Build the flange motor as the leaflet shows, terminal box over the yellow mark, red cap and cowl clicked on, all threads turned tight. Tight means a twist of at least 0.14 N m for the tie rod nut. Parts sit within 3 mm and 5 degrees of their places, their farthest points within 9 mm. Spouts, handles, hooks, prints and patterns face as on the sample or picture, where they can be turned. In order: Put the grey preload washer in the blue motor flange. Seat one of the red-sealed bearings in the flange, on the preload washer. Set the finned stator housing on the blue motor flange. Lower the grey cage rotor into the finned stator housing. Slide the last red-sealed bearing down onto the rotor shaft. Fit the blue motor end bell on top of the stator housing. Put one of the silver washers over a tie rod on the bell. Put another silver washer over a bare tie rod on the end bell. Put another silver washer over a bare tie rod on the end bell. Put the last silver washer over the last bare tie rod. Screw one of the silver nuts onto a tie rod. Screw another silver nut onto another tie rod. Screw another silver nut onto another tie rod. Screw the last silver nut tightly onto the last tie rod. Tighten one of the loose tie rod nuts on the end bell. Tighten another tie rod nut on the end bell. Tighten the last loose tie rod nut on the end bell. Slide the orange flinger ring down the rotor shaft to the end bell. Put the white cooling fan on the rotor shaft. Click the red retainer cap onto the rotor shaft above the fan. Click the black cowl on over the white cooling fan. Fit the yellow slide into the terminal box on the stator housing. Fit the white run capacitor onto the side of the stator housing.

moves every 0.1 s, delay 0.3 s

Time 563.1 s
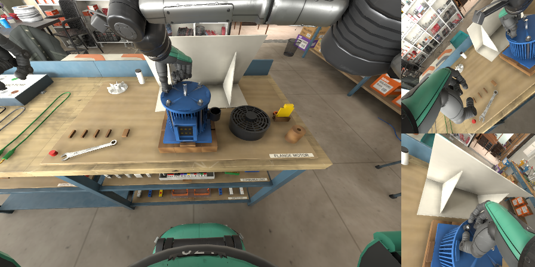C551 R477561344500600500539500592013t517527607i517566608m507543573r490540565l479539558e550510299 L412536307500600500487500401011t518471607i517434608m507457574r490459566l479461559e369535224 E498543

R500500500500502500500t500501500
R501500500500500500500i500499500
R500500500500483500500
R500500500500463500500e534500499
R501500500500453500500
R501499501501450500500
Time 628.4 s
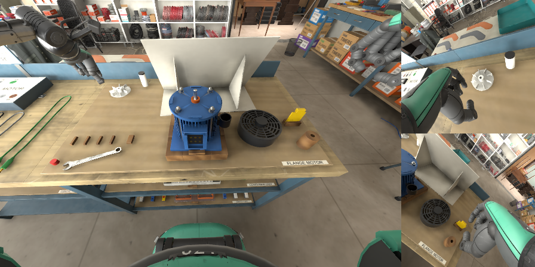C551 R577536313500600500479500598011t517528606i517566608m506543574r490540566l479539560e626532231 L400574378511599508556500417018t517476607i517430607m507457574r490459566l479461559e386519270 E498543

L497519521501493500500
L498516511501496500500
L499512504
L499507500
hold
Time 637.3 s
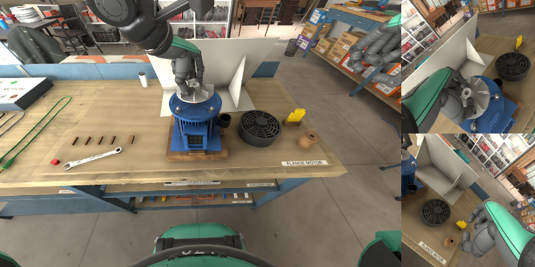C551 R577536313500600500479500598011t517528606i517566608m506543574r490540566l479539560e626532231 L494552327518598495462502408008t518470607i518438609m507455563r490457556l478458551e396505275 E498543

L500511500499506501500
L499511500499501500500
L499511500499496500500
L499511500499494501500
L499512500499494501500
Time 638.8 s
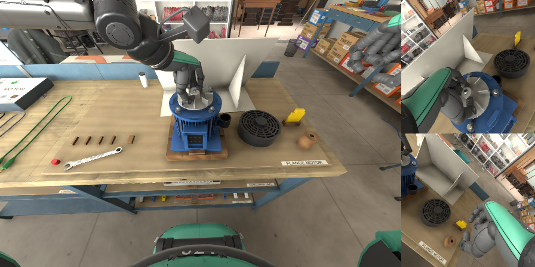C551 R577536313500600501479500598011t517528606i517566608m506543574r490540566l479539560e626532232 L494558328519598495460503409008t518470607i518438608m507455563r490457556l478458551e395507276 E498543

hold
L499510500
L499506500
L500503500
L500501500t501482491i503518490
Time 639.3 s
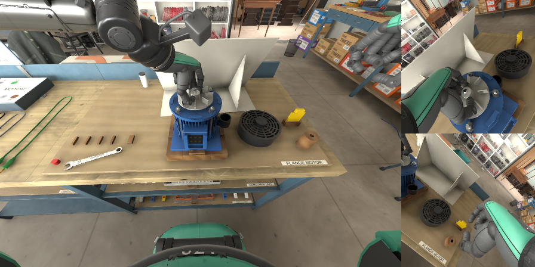C551 R577536313500600501479500598011t517528606i517566608m506543574r490540566l479539560e626532232 L494558328518598495461503408008t519470606i518437608m507455563r490457556l478458551e395507276 E498543

L500500500t500494497i501507497
Lt500501500i501500500
Li500499500
Lt500502500i500498500
Lt500503500i500497500
Lt499506501i499493500m500500502r500501501l500501501
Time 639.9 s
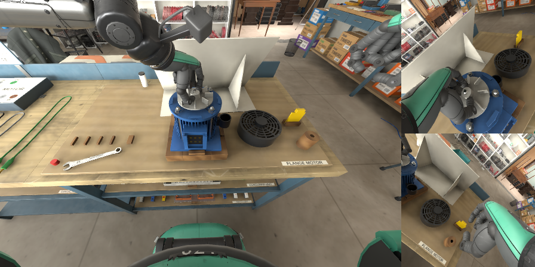C551 R577536313500600500479500598011t517528606i517566608m506543574r490540566l479539560e626532231 L494558327518598494461502408009t519471607i519437609m507455563r490457556l478458551e396507275 E498543

Lt498507501i498493499m500501506r500500503l500500503
Lt498506500i499494499m500501507r500501504l500501504
Lt498504499i500498499m500501507l501503504
L499500500i500501500m500500505r500503504l501502504
L499496500t498501499r500502504l501501504
L499491500m499499503l501500502e501494497
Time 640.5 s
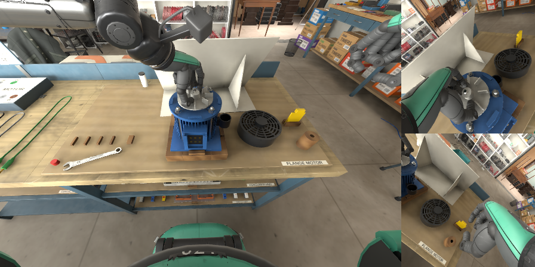C551 R577536313500600500479500598011t517528606i517566608m506543574r490540566l479539560e626532231 L494558327518598494461502408020t518478607i517429608m507457569r490457559l478459554e396507275 E498543

L500483500t499500500r500500502l500500502
L500477500t499499500m500500501r500500502l500500501
L500480500t500497500
L500486500t501497500m500500499
L500494500
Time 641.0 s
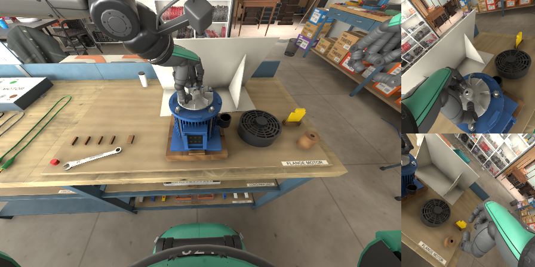C551 R577536313500600500479500598011t517528606i517566608m506543574r490540566l479539560e626532231 L494554327518598494461502408022t516480606i517430608m506456575r490460564l479461559e396505274 E498543

hold
hold
L495501499500499500500t501496500i501503500
L488502497t501496499i501506498m500500499l500500499
L477504494500498501500t500500501i500502500m501500500l501500500
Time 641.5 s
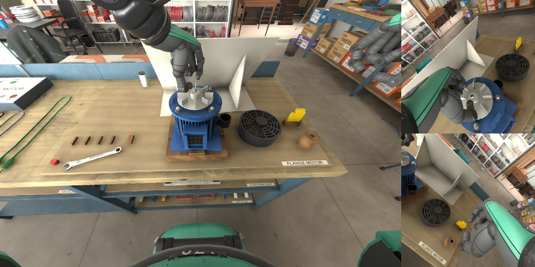C551 R577536313500600500479500598011t517528606i517566608m506543574r490540566l479539560e626532231 L494548327518598494461502408019t517477606i517430608m506456574r490460565l479461559e396503274 E498543

L467507491500496502500t500499500i500503500m501500500e478507479
L457509489500495502500t500491497i501509497m500500498r500499498l500500498e472511471
L450510487500495502500t500499500i500501500m499500500r500500501l500500501
L447510487500494503500i499496501r500500501l500500501
L447511487500494503500m500500502
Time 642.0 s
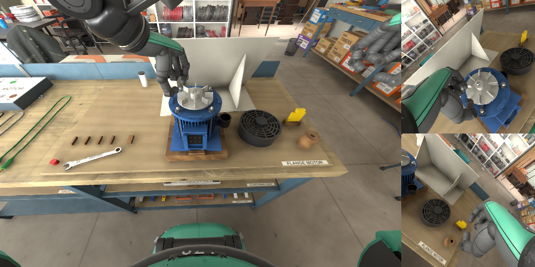C551 R577536313500600500479500598011t517528606i517566608m506543574r490540566l479539560e626532231 L483550324516599495465501406013t517474606i518435607m507456574r490460566l479461559e390505268 E498543

L447511487500494503500
L447512487500494503500
L446512487500494503500
L446512487500495504500
L447513486499495504500
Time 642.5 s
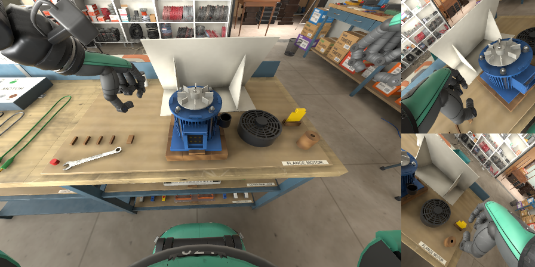C551 R577536313500600500479500598011t517528606i517566608m506543574r490540566l479539560e626532231 L455556317513599497475501403013t517473606i517433607m506456574r490460566l479461560e374519248 E498543

L448514487499494503500
L448516488500494503500e503533457
L448518488500494503500e507533461
L450520488500494503500
L451524488500494503500
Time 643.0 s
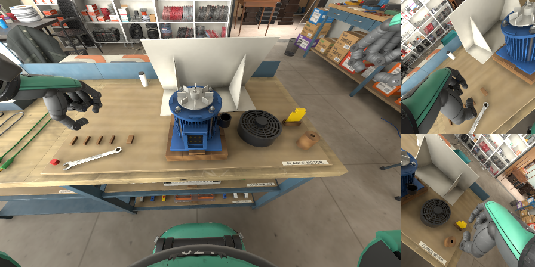C551 R577536313500600500479500598011t517528606i517566608m506543574r490540566l479539560e626532231 L423564310508600499487500401013t517473606i517433607m506456574r490460566l479461560e369540219 E498543

L451525488500494503500
L452525488500494503500e514517469
L454525489500494503500e514517475
L458524490500495503500
L467522493500496503500
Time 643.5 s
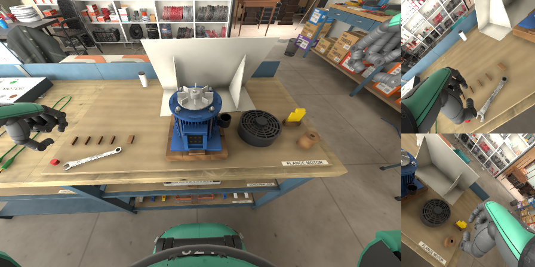C551 R577536313500600500479500598011t517528606i517566608m506543574r490540566l479539560e626532231 L397577303504600499497500400013t517473606i517433607m506456574r490460566l479461560e376552200 E498543

L478521495500497502500
L489518497
L496513499
L500507500
hold
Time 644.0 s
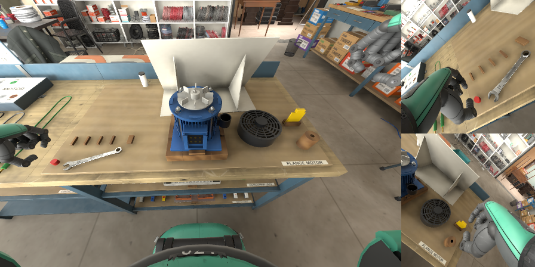C551 R577536313500600500479500598011t517528606i517566608m506543574r490540566l479539560e626532231 L382588300500600500504500400013t517473606i517433607m506456574r490460566l479461560e380555193 E498543

hold
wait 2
L499504500e501503500
L498509501e502506498
L497517501
L497522501
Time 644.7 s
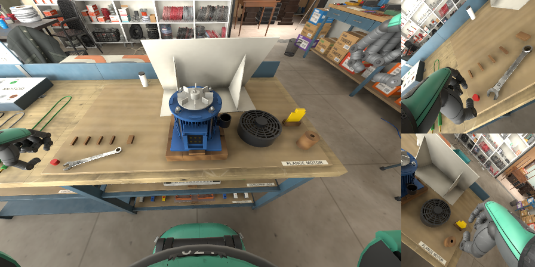C551 R577536313500600500479500598011t517528606i517566608m506543574r490540566l479539560e626532231 L382590300500600500504500400013t517473606i517433607m506456574r490460566l479461560e380555192 E498543

L497522501
L498518501
L499514501501500500500
L500510500
hold
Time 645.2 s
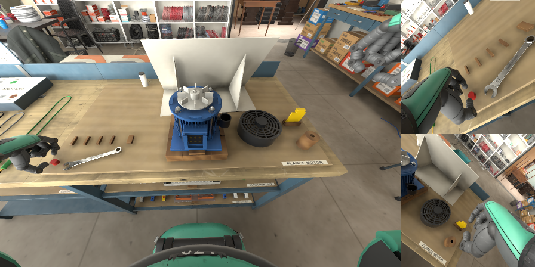C551 R577536313500600500479500598011t517528606i517566608m506543574r490540566l479539560e626532231 L380599300500600499504499400013t517473606i517433607m506456574r490460566l479461560e381556192 E498543

L501502499
hold
Li500500501
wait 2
L500500499e501503500
Lt500496500i500504501e501503500
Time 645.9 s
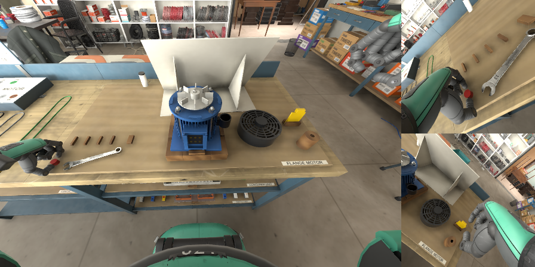C551 R577536313500600500479500598011t517528606i517566608m506543574r490540566l479539560e626532231 L380603301500600501504501400013t517473606i517433607m506456574r490460566l479461560e381556192 E498543

L501500500t500495500
Li501505500
L500500499i501505500
L500500499i501505500
Li500502500
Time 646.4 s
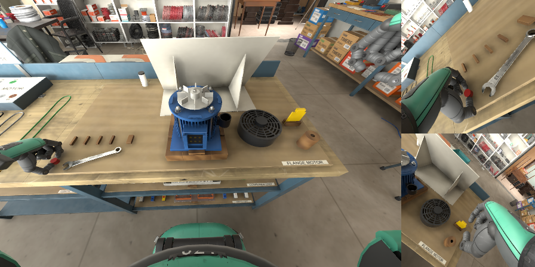C551 R577536313500600500479500598011t517528606i517566608m506543574r490540566l479539560e626532231 L380602300500600500504500400008t517470606i517435608m506456574r490460566l479461560e381556192 E498543

Lt501500499i500502499m500500499l500500499
Lt501497498i500504498m500500497r500500497l500500498
Lt501494497i501506497l501500497
Lm500500497r500500497
Lt500493498i501508497m500500497r500500497l501499497
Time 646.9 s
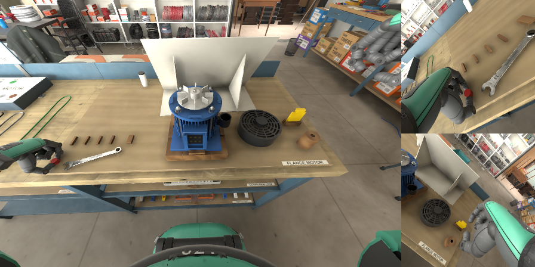C551 R577536313500600500479500598011t517528606i517566608m506543574r490540566l479539560e626532231 L380603300500600500504500400006t517469606i518439608m506456574r490460566l479461559e381556192 E498543

Lt500496499i501506498m500500497
Lt500498500i501503499m500500497r500500497l500500498
Lm500500497r500500497l500500498
Lm500500497
Lm500499498r499499499l500499499
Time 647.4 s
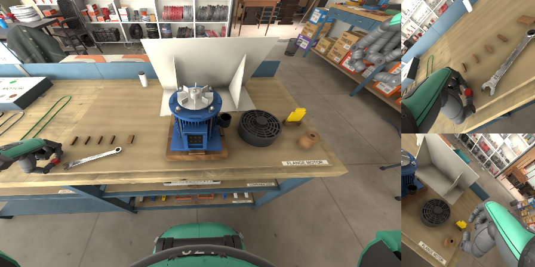C551 R577536313500600500479500598011t517528606i517566608m506543574r490540566l479539560e626532231 L380603300500600500504500400004t518467606i518440608m506456569r491460561l479460555e381556192 E498543

L500496500
L500491500
L504483501i500504498r500498499
L509476502e498500504
L521475505500501500500e496500508
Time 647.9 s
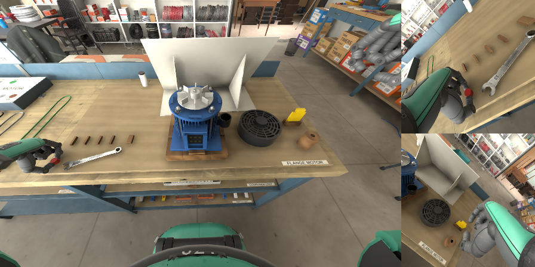C551 R577536313500600500479500598011t517528606i517566608m506543574r490540566l479539560e626532231 L380601300500600500504500400005t518468606i519439608m506455565r490459559l479459553e381556192 E498543

L533477508500502500500e492495513
L541478510499503500500e488491518
L545478510499504500500t500497498i501505498e487491523
L547477511500504500500t500496498m500500499r500500499l500499499e486487528
L548478511500503500500t500495497i501506497m500500498e485483533
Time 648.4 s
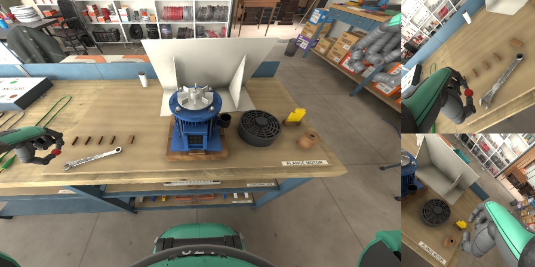C551 R577536313500600500479500598011t517528606i517566608m506543574r490540566l479539560e626532231 L391590303500600500502500400005t518468606i518440608m506455565r490458558l479459553e379555195 E498543

L548477511500503500500t500494497i501507497r500499498l500499498e485479537
L548478511500503499500
L547477511500503499500t500494497i501508496
L547477511500503500500t500495498i501507497
L547477511500504500500t500496498i501506497
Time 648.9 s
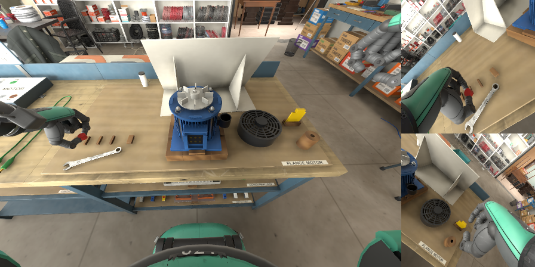C551 R577536313500600500479500598011t517528606i517566608m506543574r490540566l479539560e626532231 L416578309499600500496500400004t517467606i518440608m506455563r490457556l478458551e372547211 E498543

L547478511t500495498i501507497
L547478511500503499500t500496498i501506497m500500499
L548477511500504499500t500498499i501504498e517457545
L548477511500504500500t500499499m500500501r500500501l500500501
L547477511501503500500t500498499r500501501
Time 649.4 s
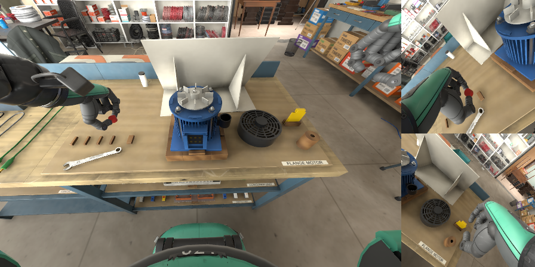C551 R577536313500600500479500598011t517528606i517566608m506543574r490540566l479539560e626532231 L441566315500600500491500400004t517467606i518440608m506455563r490457556l478458551e370528236 E498543

L547477511500503499500l501501501
L547477511500503499500i501505498m500500501
L547477511500503500500e535470530
L547477511501503500500i501505497e537472526
L543479510501503500500t500498499i501504498e535479522
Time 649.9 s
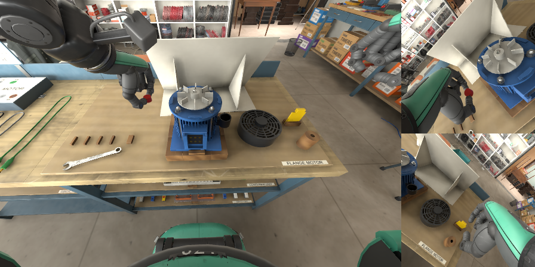C551 R577536313500600500479500598011t517528606i517566608m506543574r490540566l479539560e626532231 L466554321500600500484500401005t517467606i518440608m506455564r490458557l478459552e382508258 E498543

L538482509500503499500e531486519
L529490507500502499500t500497499i500505498e524491514
L520498505t500498499i500504498e517495510
L510506502e508500506
L504509501e502501503
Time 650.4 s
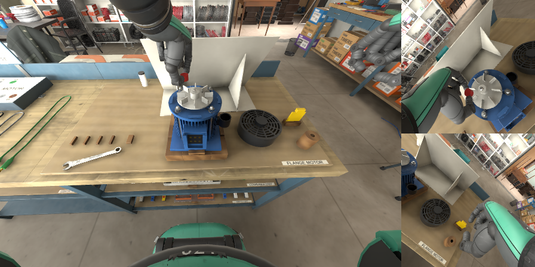C551 R577536313500600500479500598011t517528606i517566608m506543574r490540566l479539560e626532231 L488544326500600500479500402005t517467606i519440608m506455565r490458557l479459552e401495272 E498543

L500507500500501500500r500500501
hold
hold
L500500500
hold
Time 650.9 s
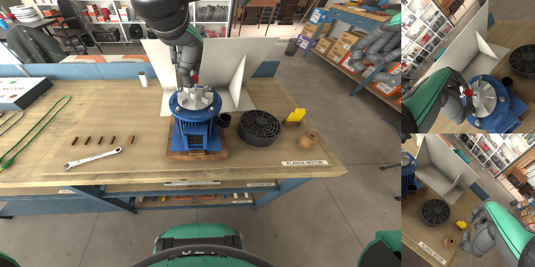C551 R577536313500600500479500598011t517528606i517566608m506543574r490540566l479539560e626532231 L493547327500600500478500402005t517467606i518440608m506455565r490458557l479459552e406494275 E498543

L500503499
L501506499
L501509499
L501511499
L500510500
L500508500
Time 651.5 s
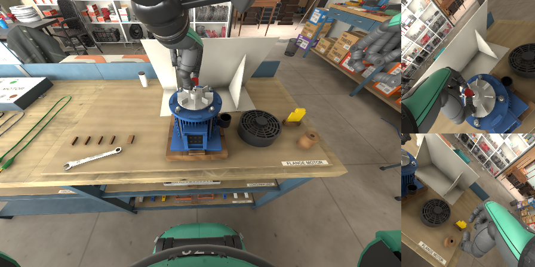C551 R577536313500600500479500598011t517528606i517566608m506543574r490540566l479539560e626532231 L493548327500600500478500402005t517468606i518440608m506455565r490458558l479459552e405495276 E498543

L500506500
L500505500
hold
L500501499
hold
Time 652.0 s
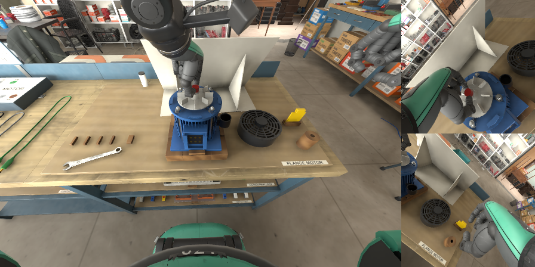C551 R577536313500600500479500598011t517528606i517566608m506543574r490540566l479539560e626532231 L493553327500600500478500402005t517468606i518440608m506455565r490458558l479459552e406496277 E498543

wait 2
L500500500m500500501l500500501
Lt500499500i500502500l500500501
Lt500501500i500499500m500500499l500500499
Lt500502500m500500499l500500499
Lt500502500i500498500
Lt500503500i500497500
Lt500504500i500496500
Lt500502500m500501503r500501502l500500502
Lt500501500i499498500m500501506r500501505l501501504
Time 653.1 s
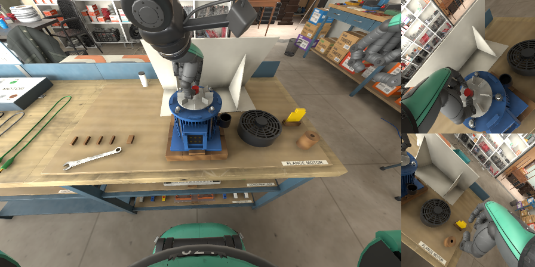C551 R577536313500600500479500598011t517528606i517566608m506543574r490540566l479539560e626532231 L493553327500600500478500402008t517470606i518438608m506455564r490458558l478459552e405497277 E498543

Lm500501507l500501503
L500499500m500500506r500501505l501502503
L501495500l501501503
L501491500m500500502
L501490501r500500501l500500502
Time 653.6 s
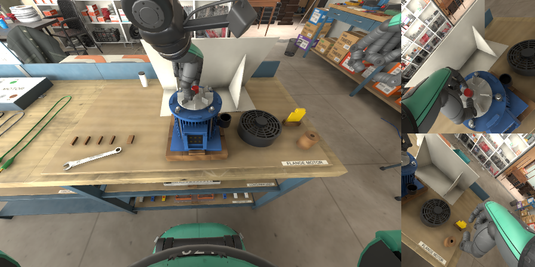C551 R577536313500600500479500598011t517528606i517566608m506543574r490540566l479539560e626532231 L493553327500600500478500402012t517473606i517434608m506457570r490459562l479460555e405497277 E498543

L501490501m500500501
Ll500500501
L500497500
hold
Lt500495500i501505500
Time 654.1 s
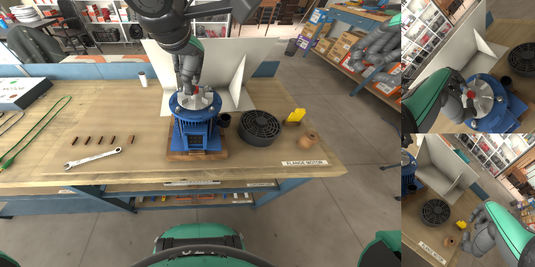C551 R577536313500600500479500598011t517528606i517566608m506543574r490540566l479539560e626532231 L493550327500600500478500402012t517473606i517433608m506457574r491460566l479461559e406496277 E498543

hold
Li501505500
Lt500498500i500505500
Li500505500
Lt500498500i500505500
Lt500497500i501506500
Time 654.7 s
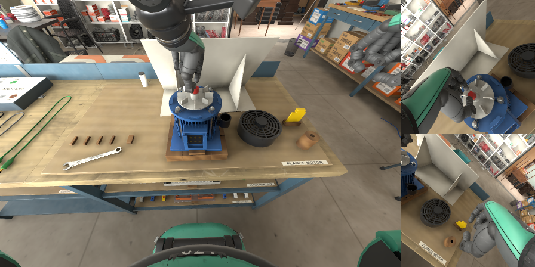C551 R577536313500600500479500598011t517528606i517566608m506543574r490540566l479539560e626532231 L493549327500600500478500402005t518468606i518438608m506457574r491460566l479461559e406496277 E498543

Lt500497500i501506500
Lt500497500i501505499
Lt500497500
L500501500t500497500
L500504500t500496500
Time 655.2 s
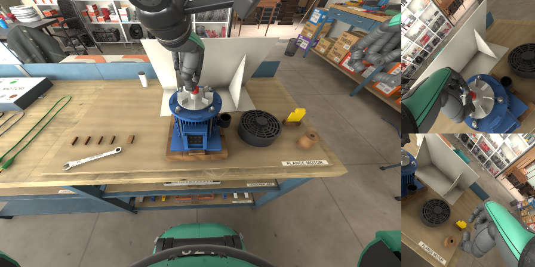C551 R577536313500600500479500598011t517528606i517566608m506543574r490540566l479539560e626532231 L493549327500600500478500402000t518465607i519447609m506457574r491460566l479461559e406496277 E498543

L500506500t500495500
L500507500t500500499
L499509499t501494496i501507496m500500499
L499512499t503482488i504517488m500500497r499500497l500499498e501500500
L499513500t505473479i506524479
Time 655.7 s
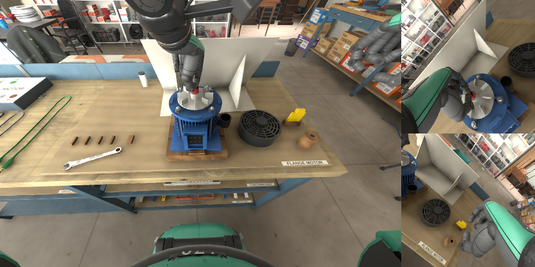C551 R577536313500600500479500598011t517528606i517566608m506543574r490540566l479539560e626532231 L494550327500600500478500402000t517460607i519449608m506457574r491460566l479461559e406496277 E498543

L499515500t506472477i507525477m500500497r500500497l501500497
L499516500m500500497r500500497l501499498
Lm500500497l501499498
Lm500500497r500500497l500500498
Lm500500497l500500498
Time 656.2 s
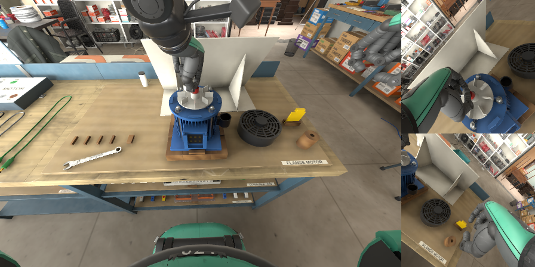C551 R577536313500600501479499598011t517528606i517566608m506543574r490540566l479539560e626532232 L494551328501600501478501402000t517459605i520449606m507457571r490460563l479460557e406496277 E498543

Lm500500497r500499497l500500498
L499513500m500500497l500499498
L499508500m500500497r500499498l500499498
L499499500t505476481i506523481m500500499r500500499l500500499
L499487500t502489492i502510492m500500502r500500502l501501502
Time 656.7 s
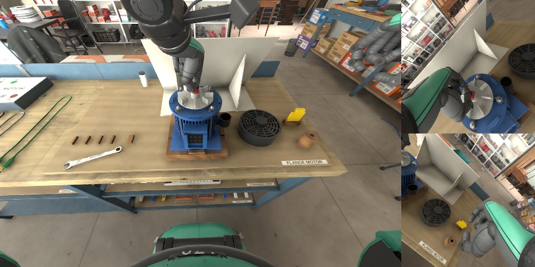C551 R577536313500600501479499598011t517528606i517566608m506543574r490540566l479539560e626532232 L494551328501600502478502402000t517459604i520449606m507456566r490459559l479460553e406496277 E498543

L500480500t501506501i499491500m500500507r500501507l500501503
L500480499t500514501i498484501r500501506l500501506
L500487499m499500506l500501505
L500494500m499500505r500500502
Lr500500502l500500502
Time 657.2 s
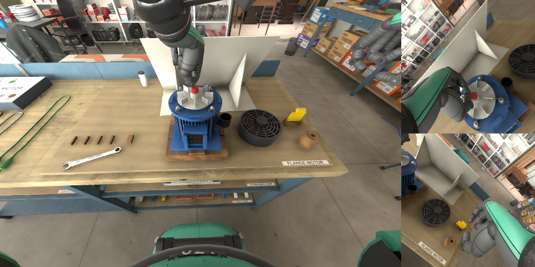C552 R577535313500600500479500598011t517528606i517566608m506543574r490540566l479539560e626532231 L493546327500600500478500402000t518459604i520448605m507457567r490459560l479460554e406495276 E498543

hold
Lr500500501
R499502501t500494500i500506500 L497500499
R496505503t499488502i499511500 L493499498
R491512507500499500500t498489502i499511500 L486498497e488500491
